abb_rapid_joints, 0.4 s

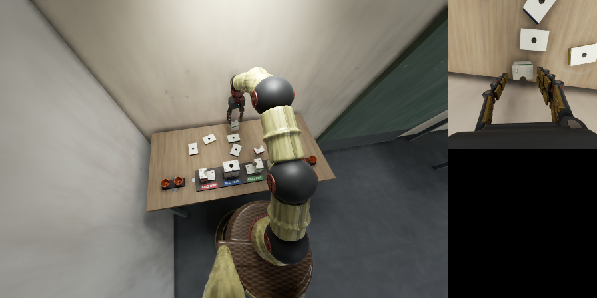R joints -12 37 23 67 0 54 -10, 726 152 936, -1 -1 -100, -38 92 0, 71. Torso joints 249. Camera 49 197 1722, 49 2 -87, 5 -100 0
MoveAbsJ [-12.4,37.5,22.7,66.5,-0.2,53.6,-10.1], vmax, fine, tool0;
g_MoveTo 70.6;
Set_torso [248.7];

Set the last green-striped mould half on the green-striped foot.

MoveAbsJ [-12.4,38.3,21.4,67.9,-0.2,52.0,-9.7], vmax, fine, tool0;
